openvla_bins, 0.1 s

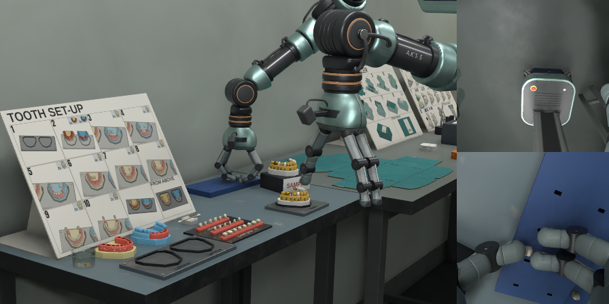R 26 77 1997, -2 98 19, -97 -7 24, 6, tips 0 -15 130, 12 12 130, -12 5 131. L 168 52 1180, -2 98 19, -56 -17 81, 126, tips 0 75 145, 12 -74 147, -12 -74 147. Base. Camera 1293, 2 -98 -19

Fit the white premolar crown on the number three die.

128 128 128 128 128 128 7 128 128 128 128 128 128 128 128 128 128 128 128 128 128 128 255 128 128 128 128 128 128 128 128 128 128 128 128
